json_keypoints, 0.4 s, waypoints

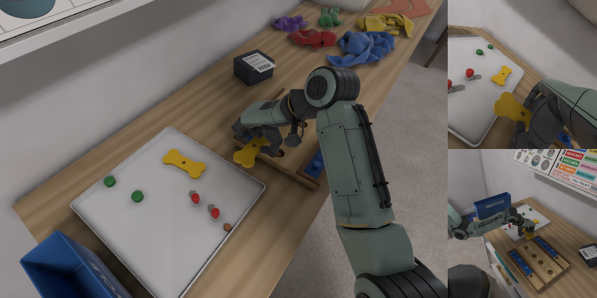R 603 -226 83, 0 0 -100, 99 15 0, 19, tips 22 30 129, 23 82 130, 8 54 76, -14 52 68. Base. Camera 362 101 573, 47 -42 -78, -69 -72 -3
{"arm": {"points": [602.6, -226.1, 203.3, 583.3, -228.6, 83.3, 622.1, -222.7, 83.4], "thumb": [22.2, 29.9, 128.6], "index": [22.7, 82.1, 130.4], "middle": [8.2, 54.4, 76.0], "ring": [-14.2, 51.6, 68.0]}, "base": [0.0, 0.0, 0.000]}

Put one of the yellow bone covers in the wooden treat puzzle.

{"arm": {"points": [581.4, -316.8, 193.5, 569.0, -318.7, 73.5, 593.0, -315.5, 73.4], "thumb": [22.2, 34.1, 127.1], "index": [23.1, 76.4, 128.6], "middle": [8.2, 53.6, 76.4], "ring": [-14.2, 51.7, 68.1]}, "base": [0.2, 0.0, 0.000]}
